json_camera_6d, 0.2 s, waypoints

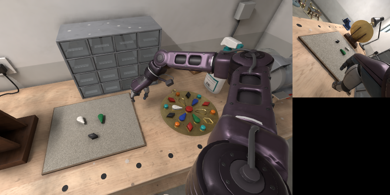R -31 6 631, -7 65 76, -93 23 -29, 23, tips 13 14 105, 12 64 106, 6 36 62, -8 34 55, -18 33 49. Base. Head -43 46. Camera 1407, 0 -69 -72
{"arm": {"position": [-0.031, 0.006, 0.631], "rotation": [0.364, 0.723, -0.587, -0.929, 0.234, -0.288], "gripper": 0.023, "thumb": [0.013, 0.014, 0.105], "index": [0.012, 0.064, 0.106], "middle": [0.006, 0.036, 0.062], "ring": [-0.008, 0.034, 0.055], "little": [-0.018, 0.033, 0.049]}, "base": [0.000, 0.000, 0.000], "head": [-0.751, 0.805]}

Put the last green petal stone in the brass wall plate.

{"arm": {"position": [-0.097, 0.021, 0.618], "rotation": [0.372, 0.715, -0.592, -0.926, 0.243, -0.289], "gripper": 0.023, "thumb": [0.013, 0.014, 0.105], "index": [0.012, 0.064, 0.106], "middle": [0.005, 0.036, 0.063], "ring": [-0.008, 0.034, 0.055], "little": [-0.018, 0.033, 0.049]}, "base": [0.000, 0.000, 0.000], "head": [-0.749, 0.805]}
